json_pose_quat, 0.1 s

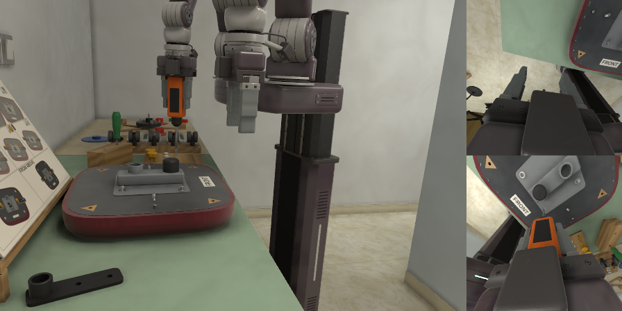R 320 48 1069, 0 -2 -100, 84 -55 1, 46. L 298 407 1069, 0 0 -100, -14 -99 0, 68. Base. Camera 566 974 1156, -40 -89 -23, -91 40 4
{"right": {"position": [0.320, 0.048, 1.069], "rotation": [0.009, 0.880, 0.475, -0.006], "gripper": 0.046}, "left": {"position": [0.298, 0.407, 1.069], "rotation": [0.002, 0.997, -0.071, -0.001], "gripper": 0.068}, "base": [0.000, 0.000, 0.000]}

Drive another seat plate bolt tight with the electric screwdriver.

{"right": {"position": [0.326, 0.090, 1.095], "rotation": [0.009, 0.865, 0.501, -0.007], "gripper": 0.037}}
